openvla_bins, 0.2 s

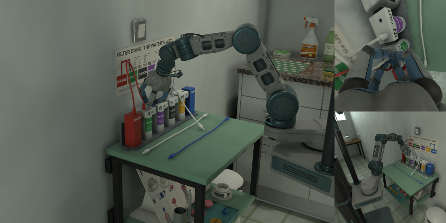R -70 -42 1729, -32 70 64, -21 61 -77, 7, tips 0 -18 156, 9 0 155, 0 8 156, -16 0 156. Camera 719, 1 -94 -34

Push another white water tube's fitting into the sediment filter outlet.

128 128 128 128 128 128 0 128 128 128 128 128 128 128 128 128 128 128 128
